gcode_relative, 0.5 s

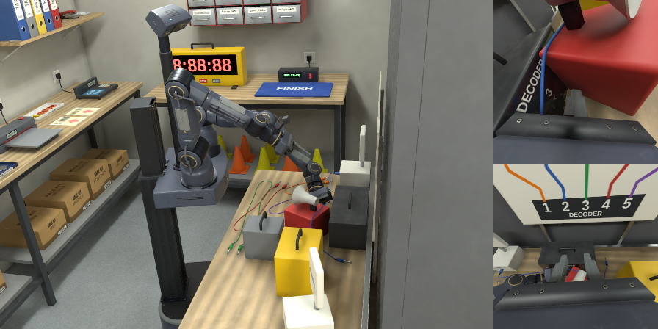R 506 -360 1150, 80 -14 -58, -17 -98 0, 32. L 571 -307 840, 7 -84 -53, -88 20 -43, 0. Base. Camera 344 -2006 1957, -3 89 -45, 100 0 -8

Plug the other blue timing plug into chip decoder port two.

T1 G91 G1 X0.1 Y-0.8 Z-0.3
T2 G91 G1 X2.8 Y10.4 Z5.8
M100 (base) -0.1 -0.2 -0.1
